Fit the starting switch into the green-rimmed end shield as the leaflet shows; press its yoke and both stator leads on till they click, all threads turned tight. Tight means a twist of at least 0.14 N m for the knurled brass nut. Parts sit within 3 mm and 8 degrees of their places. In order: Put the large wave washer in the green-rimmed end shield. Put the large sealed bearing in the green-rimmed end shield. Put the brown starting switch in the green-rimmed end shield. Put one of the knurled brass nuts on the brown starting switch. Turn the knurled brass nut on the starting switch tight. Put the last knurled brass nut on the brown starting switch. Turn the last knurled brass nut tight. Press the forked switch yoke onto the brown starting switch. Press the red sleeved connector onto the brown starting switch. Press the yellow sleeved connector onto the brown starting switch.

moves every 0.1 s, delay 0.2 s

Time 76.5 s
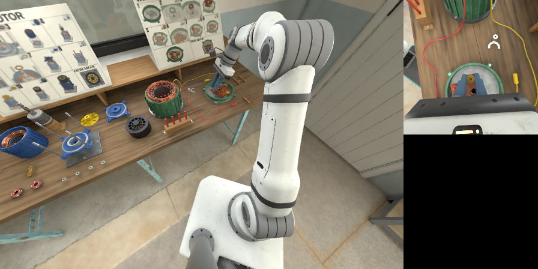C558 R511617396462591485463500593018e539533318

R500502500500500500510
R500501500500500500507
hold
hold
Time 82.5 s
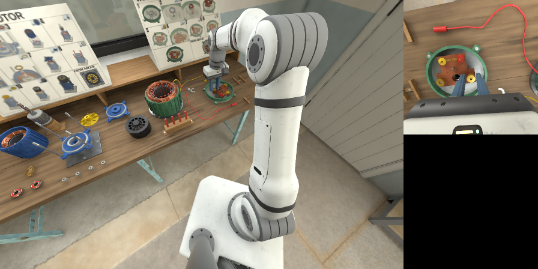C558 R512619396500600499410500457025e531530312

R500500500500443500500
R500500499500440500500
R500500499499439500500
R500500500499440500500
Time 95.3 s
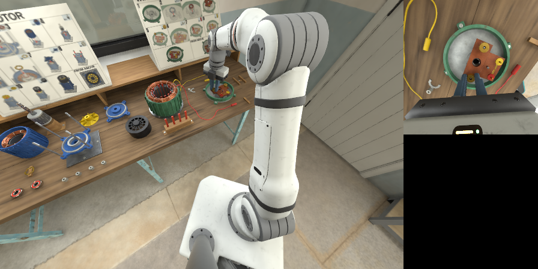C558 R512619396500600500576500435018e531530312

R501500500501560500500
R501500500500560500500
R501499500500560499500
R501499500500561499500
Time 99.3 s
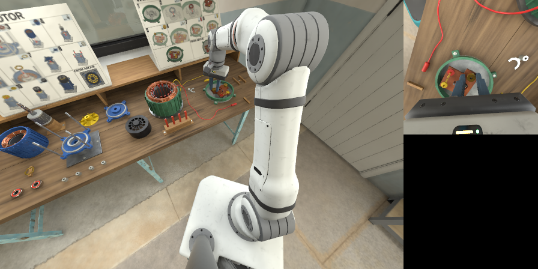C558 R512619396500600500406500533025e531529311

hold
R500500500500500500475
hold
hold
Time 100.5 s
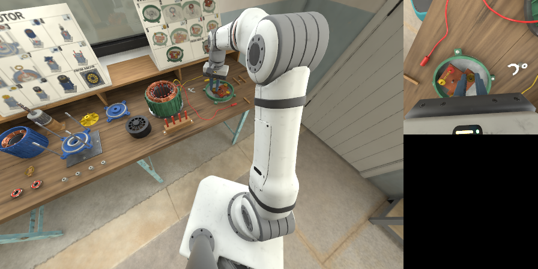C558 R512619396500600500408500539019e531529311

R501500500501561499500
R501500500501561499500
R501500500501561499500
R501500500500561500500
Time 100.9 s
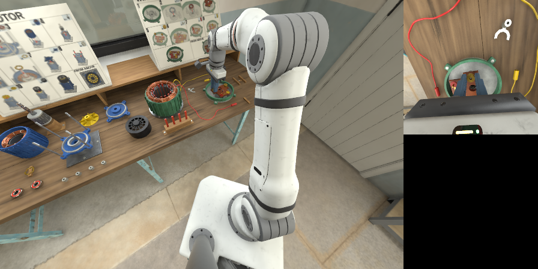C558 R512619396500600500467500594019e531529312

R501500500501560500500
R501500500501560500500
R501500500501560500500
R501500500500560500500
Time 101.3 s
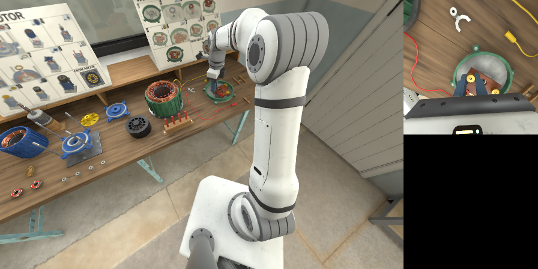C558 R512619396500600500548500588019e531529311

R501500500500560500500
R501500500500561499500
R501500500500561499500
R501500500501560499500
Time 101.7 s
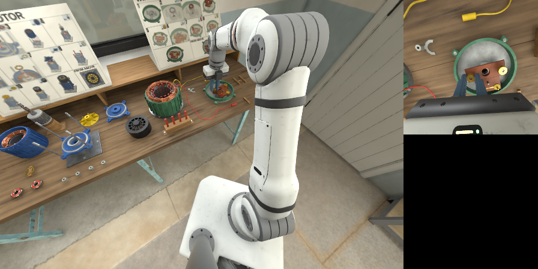C558 R512619396500600500597500524019e531529311

R501500500501560499500
R501500500501560499500
R501500500500560500500
R501500500501560500500
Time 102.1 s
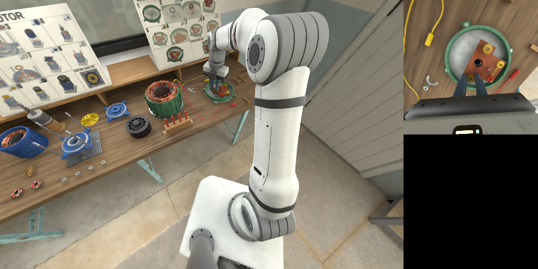C558 R512619396500600500583500444019e531529312

R501500500501560500500
R502500500501560499500
R502500500500561499500
R502500500500561500500
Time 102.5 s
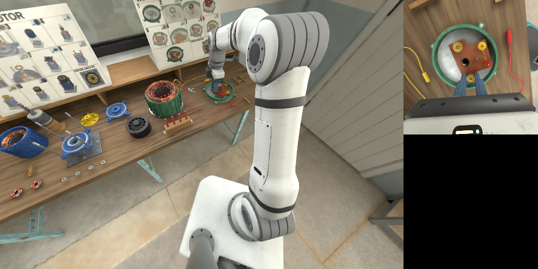C558 R512619396500600500514500401019e531529311

R501500500501560500500
R500500501501560499500
R500500501501556499510
R500500501501537500507
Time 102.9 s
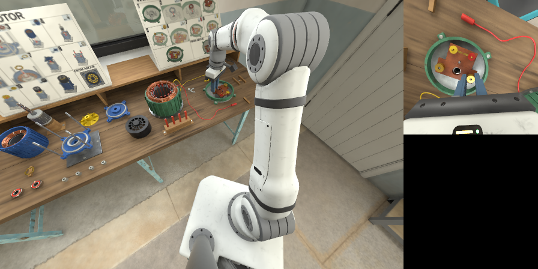C558 R512619396500600500436500423018e531529312

R501500501501516500500
R500500500
R500500500500496500500
R500500500500477500500
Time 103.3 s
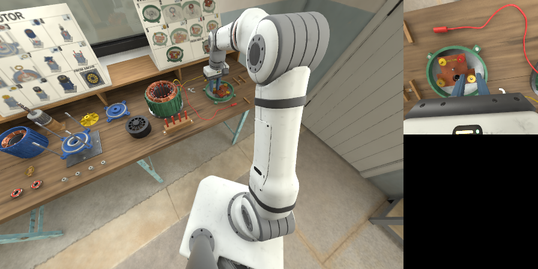C558 R512619396500600500409500458025e531529311

R500500500500457500500
R500499500499446500500
R500499500499443500500
R500500500499443500500
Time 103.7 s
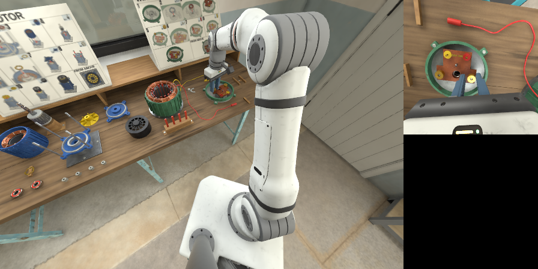C558 R512620396500600500432500427025e531529311

R500500499500443500500
R500500500500443500500
R500500500500443500500
R500500500499443500500
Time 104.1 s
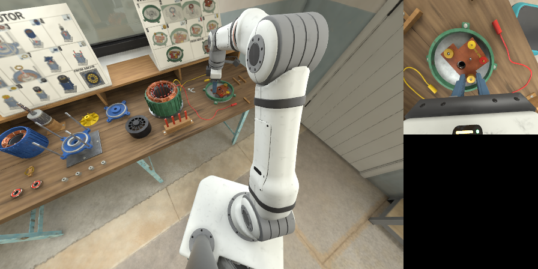C558 R512619396501600500504500400025e531530312

R500500500499443500500
R500499500499443500500
R500500500499443500500
R500500500499443500500
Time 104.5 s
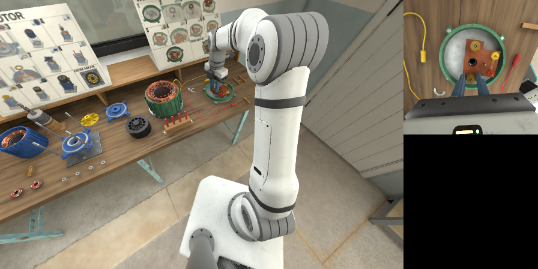C558 R512619396501600500574500433025e531530312

R500500500499443501500
R500499500500443501500
R500499499500443500500
R500500499500443500500
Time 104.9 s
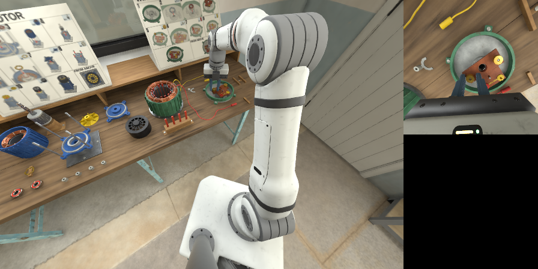C558 R512619396500600500600500505025e531530312

R500500500499443500500
R500500500499443500500
R500500500500443500500
R500500500500443500500
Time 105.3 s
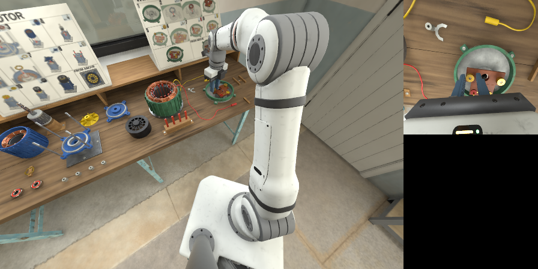C558 R512619396500600500567500575025e531530312

R500499500500443500500
R500500500499443500500
R500500500499443500500
R500500500500443500500
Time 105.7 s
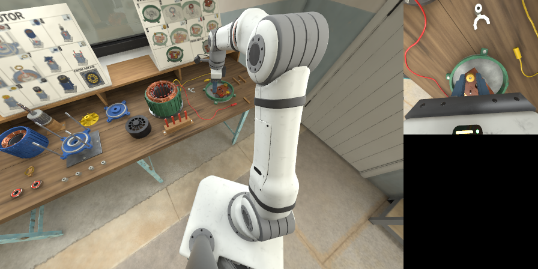C558 R512619396500600500494500600025e531530311

R500499500500443500500
R500499499500443500500
R500500500499447500500
R500500500500465500500
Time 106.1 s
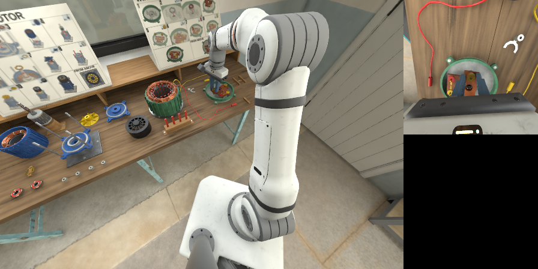C558 R512619396501600500424501566025e531529312

hold
hold
R500500500500500500475
hold
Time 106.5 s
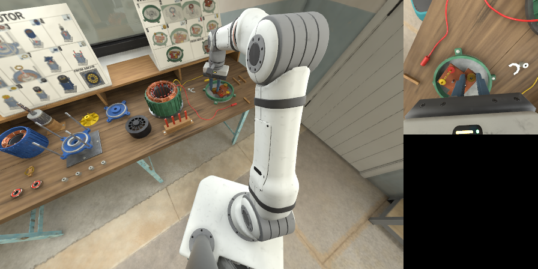C558 R512619396501600500405501530025e531529311

hold
hold
hold
hold
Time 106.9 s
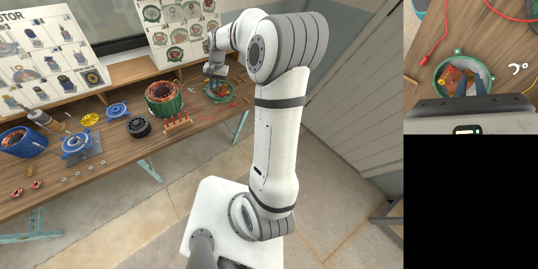C558 R512619396501600500405500530018e531529311

R501500499500522500500
R501500499500544500500
R501500499500557500500
R501500499500558500500
R501500499500558500500
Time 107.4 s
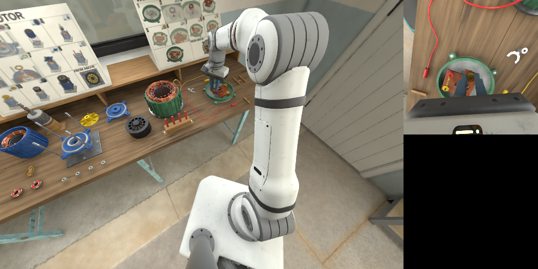C558 R512619396501600500422500563018e531529311

R501500500501557500500
R500500500501557500500
R500500500501557500500
R500500500500557500500
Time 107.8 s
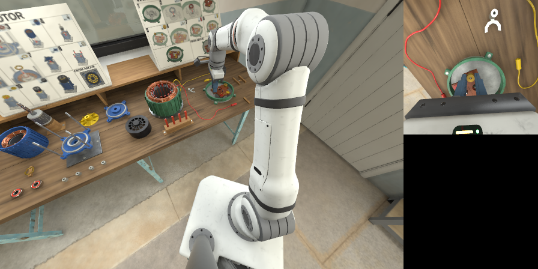C558 R512620396500600500490500600018e531530312

R501500500500557500500
R501500501501557499500
R501500501501557499500
R501500501501557499500
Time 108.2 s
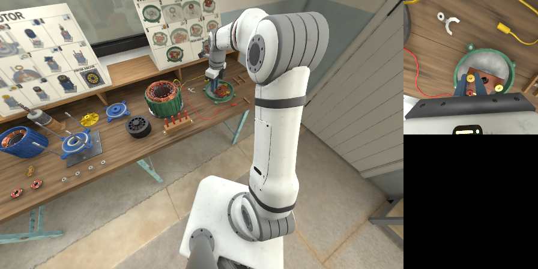C558 R512620396500600500564500577018e531530312

R501500501501557500500
R501500501501557500500
R501500501501557499500
R502500501501558499500
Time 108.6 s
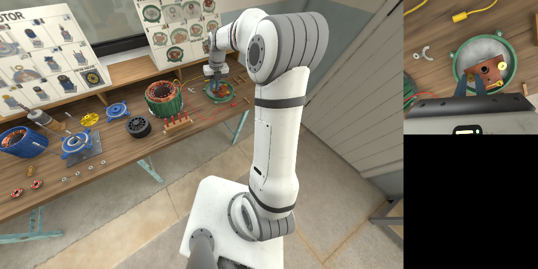C558 R512620396500600500600500509018e531530312

R502500501501558499500
R502500501501557499500
R502500501501555499500
R502500501501543499500
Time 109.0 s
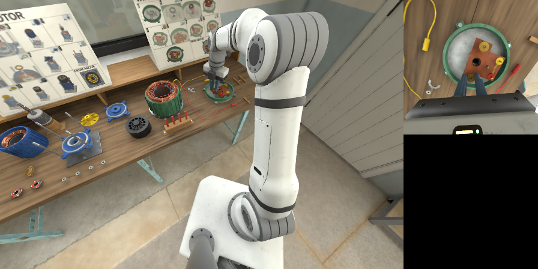C558 R512620396500600500576500435018e531530312

R500500500500485500500
hold
hold
hold
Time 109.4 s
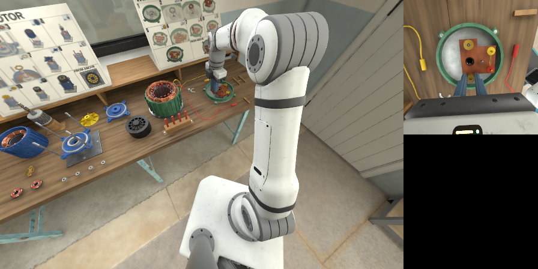C558 R512620396500600500562500422018e531530311

hold
R500500500500503500500
R500500500500505500500
R500500500500507500500
R500500500500508500500
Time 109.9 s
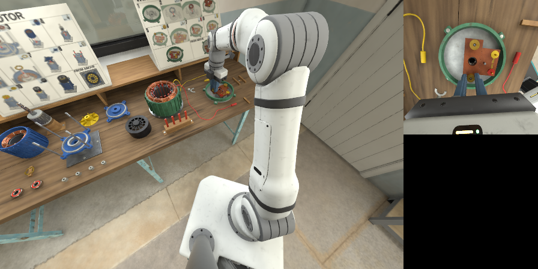C558 R512620396500600500564500423018e531529311

hold
hold
hold
R500500500500505500500
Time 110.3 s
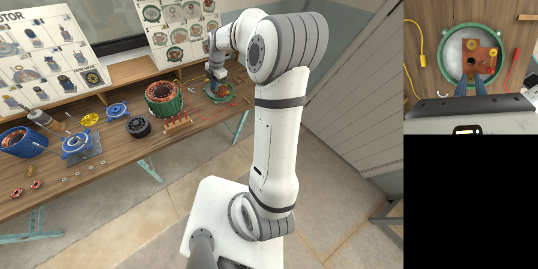C558 R512620396500600500558500419018e531530311

R500500500500509500500
R500500500500508500500
hold
hold
R500500499500501500510
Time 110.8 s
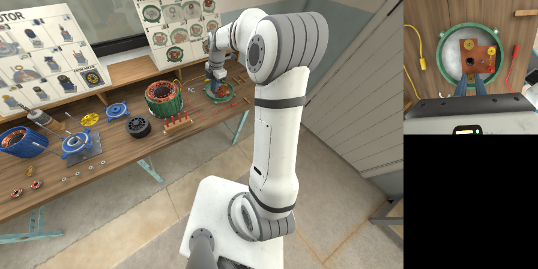C558 R512620396500600500552500415018e531530312

R500500499500501500509
hold
hold
R500499500
R499495500
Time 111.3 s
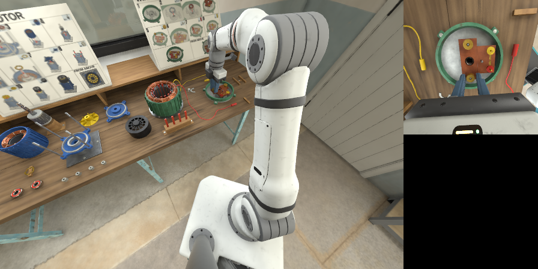C558 R512620396500600500551500414027e531529311

R498489501502500501500
R491481503507497502500
R482475505513494503500
R467475508518488504500
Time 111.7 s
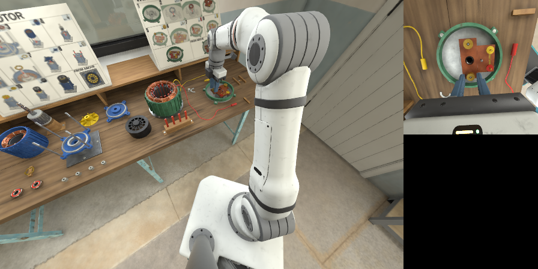C558 R511618396500600501551501414027e531529311

R456482511520482503500
R448495513512478500500
R447507514501477496500
R453517513489480493500
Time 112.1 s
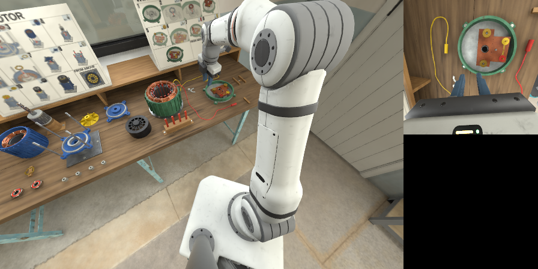C558 R500609399493597522563521425027e529524302

R463520510482484492500
R476517505483489493500
R487513503488494496500
R495505500494497498500
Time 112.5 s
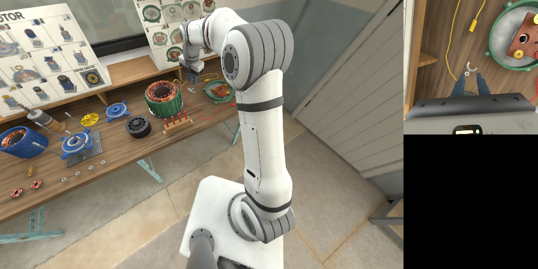C558 R481614404496599511582509444027e519535315

R499502500
hold
hold
hold
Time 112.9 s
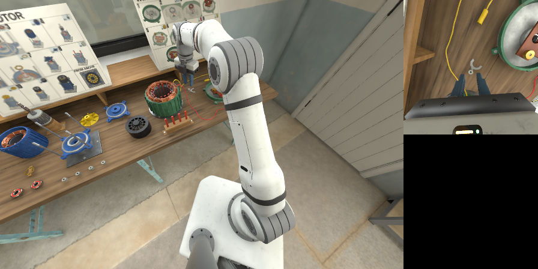C558 R478617404500600499586499449027e514542321

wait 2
R500506500
R500513500
R499521500
R499522500
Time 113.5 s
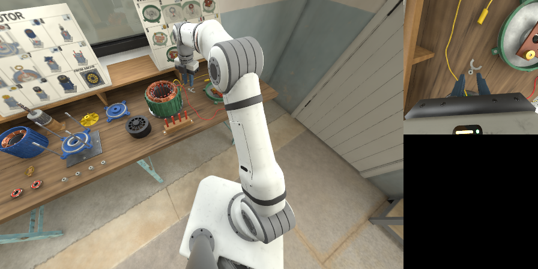C558 R478618404500600500586500449027e514542322

R500517500
R500510500
R500504500
hold
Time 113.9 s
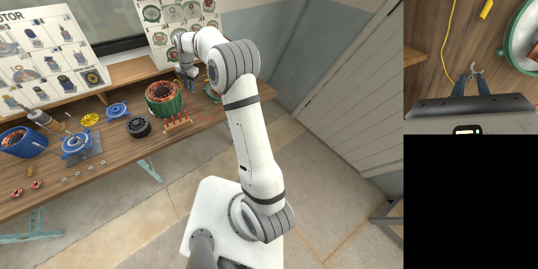C558 R478626404500600499586499449027e514544323

hold
R500500500500501500473
hold
hold
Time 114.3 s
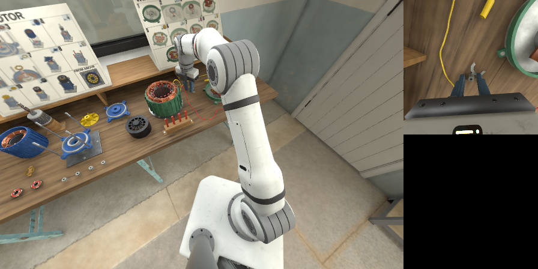C558 R477627404500600499586500449027e514544323

hold
hold
hold
hold
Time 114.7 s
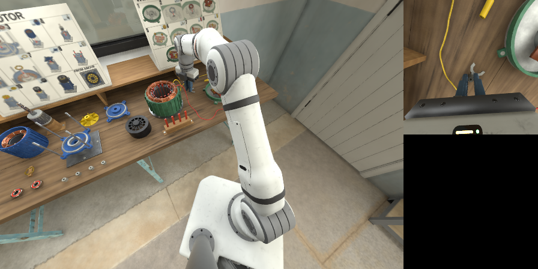C558 R477627404500600499585500448013e514544323

hold
R501494499501498501500
R502487499503496501500
R505477499508490501500
R509470498512483501500
R517469496516474501500
R524473495518467499500
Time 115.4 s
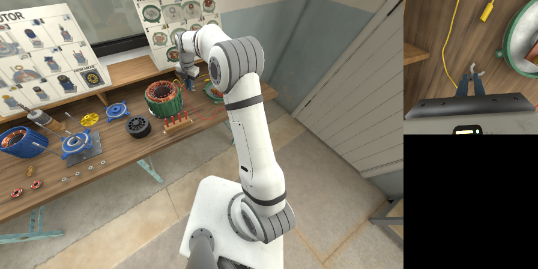C558 R478623404499600504589503454013e515541320

R530482494517463496500
R534489492515461493500
R536496492511460491500
R537498492506459489500
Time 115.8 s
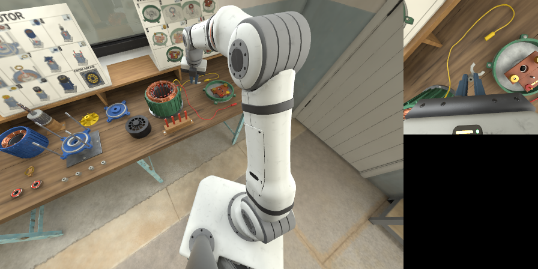C558 R487612403493596526600508496013e523527306

R537500492501459487500
R537500492497459486500
R537501491492460486500
R537502492488462487500
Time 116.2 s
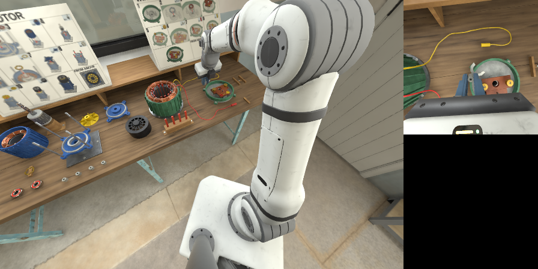C558 R502611399490595531586493550013e531522299

R535504492486466489500
R531506493485471491500
R523506495488480493500
R515506497491488496500
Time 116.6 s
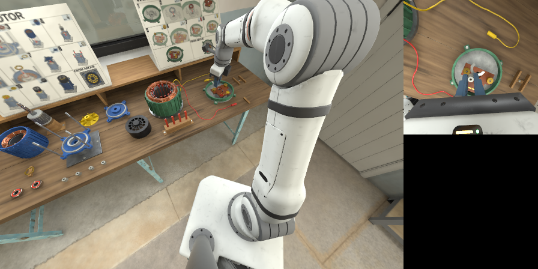C558 R516612396495599514548491587013e535524303

R506503498495494498500
hold
R500500500
hold
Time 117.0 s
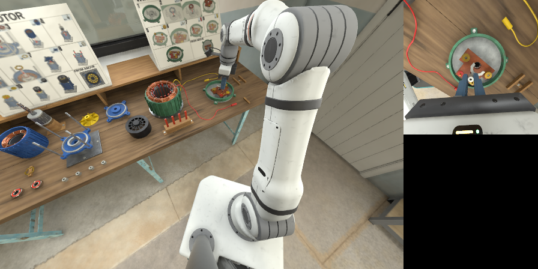C558 R523614395500600500528500596013e536527308

hold
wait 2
R500503500
R500506500
R500508500500499500500
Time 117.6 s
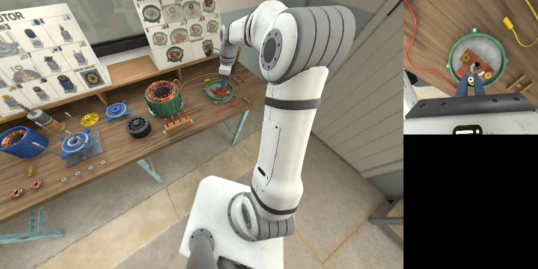C558 R523614395500600499528501596013e536527308

R500508500
R500508500
R500508500
R500508500
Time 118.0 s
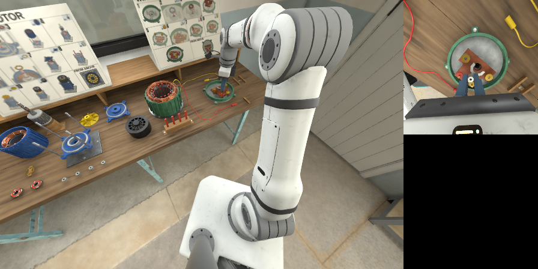C558 R523617395500600499527501596013e536527309

R500508500
R500508500
R500510500
R500511500
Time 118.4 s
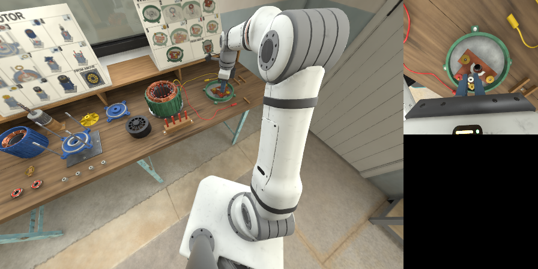C558 R523619395500600500527500596013e536528310

R500510500
R500506500
R500502500
R500499500
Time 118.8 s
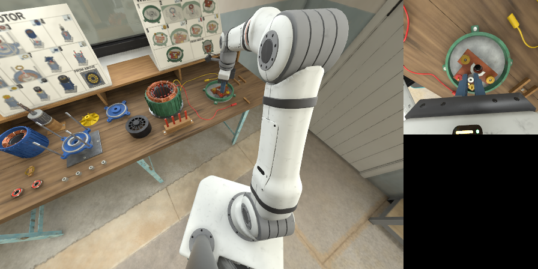C558 R523620395500600500527500596013e536528311

R500497500
R500496500
hold
hold
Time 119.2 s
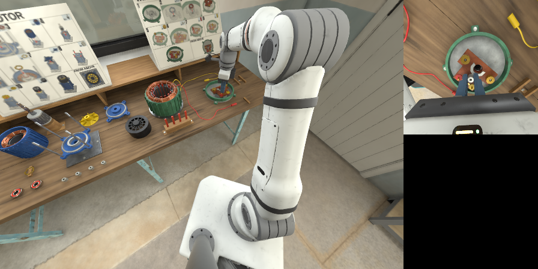C558 R523620395500600500527500596013e536528310

R500499499
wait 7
R500499500500500500510
R500499500500500500508
hold
hold
